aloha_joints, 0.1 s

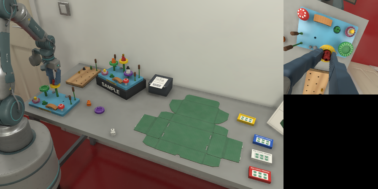R joints -19 18 122 6 38 12, 443 156 119, 0 7 -100, -3 100 7, 24. Torso joints 134. Base. Camera -438 -874 901, 73 37 -57, 45 -89 -1
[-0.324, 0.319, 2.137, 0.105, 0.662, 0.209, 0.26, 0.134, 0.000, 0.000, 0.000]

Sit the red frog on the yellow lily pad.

[-0.323, 0.323, 2.139, 0.106, 0.655, 0.207, 0.21, 0.134, 0.000, 0.000, 0.000]
